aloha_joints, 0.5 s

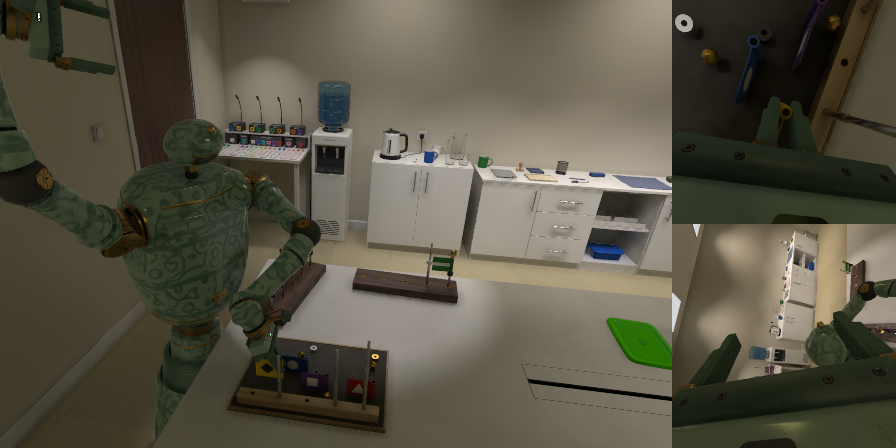R joints 153 42 -35 61 -94 127 -155, 207 -247 894, 25 95 -21, 46 -31 -84, 110. L joints 90 -9 -113 81 96 -101 -16, 462 -49 81, 35 24 -90, 58 -82 1, 12. Torso joints 309. Base. Camera 1088 -682 901, -53 75 -40, 80 59 3
[1.565, -0.155, -1.967, 1.409, 1.671, -1.765, -0.278, 0.11, 2.676, 0.729, -0.618, 1.071, -1.647, 2.209, -2.697, 1.00, 0.309, 0.000, 0.000, 0.000]

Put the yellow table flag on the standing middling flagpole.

[1.702, 0.109, -1.904, 1.607, 1.727, -1.785, -0.389, 0.00, 2.677, 0.729, -0.618, 1.071, -1.647, 2.210, -2.698, 1.00, 0.309, 0.000, 0.000, 0.000]
